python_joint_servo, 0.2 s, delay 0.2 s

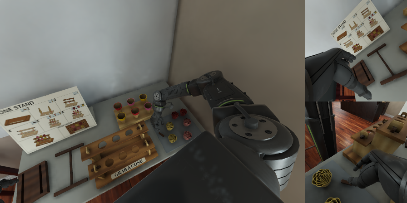R joints 60 49 -104 74 121 -67 -81, 356 -269 99, -43 -16 -89, -16 98 -10, 10, tips 13 23 105, 13 55 105, 5 36 62, -8 34 56, -18 33 51. L joints -32 56 19 134 40 -65 29, 377 349 262, 0 0 -100, -100 0 0, 81, tips 13 10 103, 18 -89 104, 3 -89 105, -11 -90 102, -24 -88 86. Torso joints 931. Base. Head -34 52. Camera 115 -43 775, 51 -35 -78, -57 -82 0
right.servo_j([1.042, 0.863, -1.815, 1.295, 2.112, -1.163, -1.412])
right.gripper.move(0.010)
right.move_thumb(0.013, 0.023, 0.105)
right.move_index(0.013, 0.055, 0.105)
right.move_middle(0.005, 0.036, 0.062)
right.move_ring(-0.008, 0.034, 0.056)
right.move_little(-0.018, 0.033, 0.051)
left.servo_j([-0.557, 0.977, 0.325, 2.334, 0.700, -1.126, 0.515])
left.gripper.move(0.081)
left.move_thumb(0.013, 0.010, 0.103)
left.move_index(0.018, -0.089, 0.104)
left.move_middle(0.003, -0.089, 0.105)
left.move_ring(-0.011, -0.090, 0.102)
left.move_little(-0.024, -0.088, 0.086)
torso.move(0.931)
base.move(0.000, 0.000, 0.000)
head.move(-0.602, 0.899)

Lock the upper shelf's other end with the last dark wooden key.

right.servo_j([0.922, 0.734, -1.758, 1.041, 2.153, -1.233, -1.723])
right.move_thumb(0.012, 0.023, 0.105)
right.move_middle(0.005, 0.037, 0.062)
right.move_ring(-0.008, 0.034, 0.055)
head.move(-0.599, 0.900)
